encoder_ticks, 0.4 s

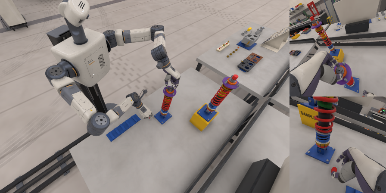R joints 71 17 -110 101 22 -74 133, 517 34 56, 12 32 -94, 94 -34 0, 21, tips 15 22 124, 15 72 125, 6 43 74, -10 40 66, -21 39 60. L joints 96 38 -83 104 62 -82 88, 610 102 368, 7 -25 -97, -96 -28 0, 11, tips 15 -29 124, 16 -66 126, 6 -43 74, -10 -40 66, -21 -39 60. Torso joints 683. Base. Camera 721 -455 987, -28 54 -80, 87 49 3
2859,2237,799,3197,2302,1210,3561,21,15,22,124,15,72,125,6,43,74,-10,40,66,-21,39,60,3144,2475,1107,3226,2756,1116,3050,11,15,-29,124,16,-66,126,6,-43,74,-10,-40,66,-21,-39,60,683,0,0,2048

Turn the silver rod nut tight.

2859,2237,798,3198,2302,1210,3562,21,15,21,124,15,72,125,6,43,75,-10,40,67,-22,39,59,3152,2438,1096,3226,2721,1022,3194,0,16,-39,122,17,-54,122,6,-43,71,-10,-40,63,-21,-39,57,683,0,0,2048
